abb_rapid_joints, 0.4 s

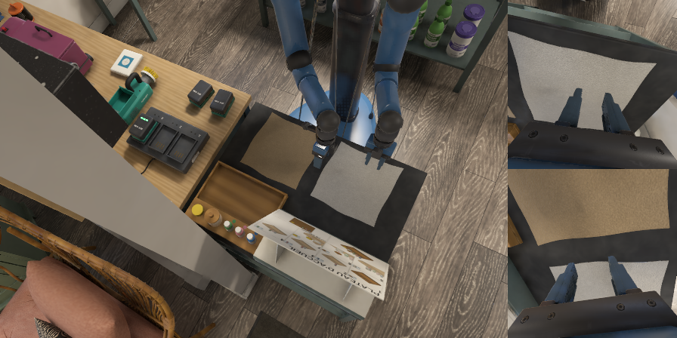R joints -46 24 83 -9 -99 -45, 472 139 910, 21 0 -98, -98 3 -21, 54. L joints 22 -8 125 6 -102 -20, 404 320 917, 26 0 -97, 0 100 0, 36. Torso joints 723. Base. Camera 1029 385 2278, -27 -31 -91, -49 86 -14
T_ROB_R: MoveAbsJ [-45.8,24.0,83.1,-8.6,-98.5,-44.6], vmax, fine, tool0;
T_ROB_R: g_MoveTo 54.3;
T_ROB_L: MoveAbsJ [21.6,-8.1,124.7,5.5,-102.4,-19.5], vmax, fine, tool0;
T_ROB_L: g_MoveTo 36.1;
Set_torso [723.3];
Set_base [0.0,0.0,0.0];

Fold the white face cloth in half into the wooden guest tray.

T_ROB_R: MoveAbsJ [-46.0,24.2,82.7,-8.6,-98.3,-44.4], vmax, fine, tool0;
T_ROB_R: g_MoveTo 36.3;
T_ROB_L: MoveAbsJ [21.9,-7.7,124.2,5.7,-102.4,-23.1], vmax, fine, tool0;
Set_base [0.0,0.1,0.0];
